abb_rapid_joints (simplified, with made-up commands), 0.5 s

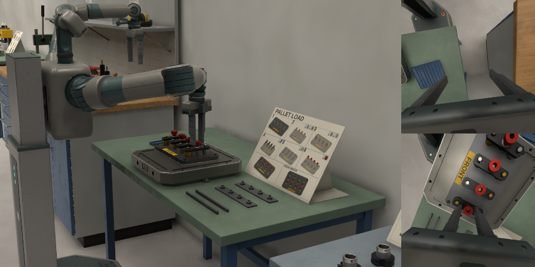R joints 118 64 -116 125 -81 83 -53, 474 -346 151, 0 0 -100, 94 35 0, 39. L joints -22 132 29 88 128 -91 18, 540 468 394, 0 0 -100, 0 100 0, 128. Torso joints 624. Base. Camera -513 -2217 703, 46 86 -24, 88 -47 0
T_ROB_R: MoveAbsJ [118.0,64.1,-115.8,125.3,-80.7,82.9,-52.5], v10, fine, tool0;
T_ROB_R: g_MoveTo 38.6;
T_ROB_L: MoveAbsJ [-22.0,132.1,29.1,88.5,128.4,-91.2,17.9], v10, fine, tool0;
T_ROB_L: g_MoveTo 128.0;
Set_torso [624.5];
Set_base [0.0,0.0,0.0];

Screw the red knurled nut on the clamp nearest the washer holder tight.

T_ROB_R: MoveAbsJ [116.3,64.5,-113.6,125.3,-80.9,83.9,-100.3], v20, fine, tool0;
T_ROB_R: g_MoveTo 0.0;
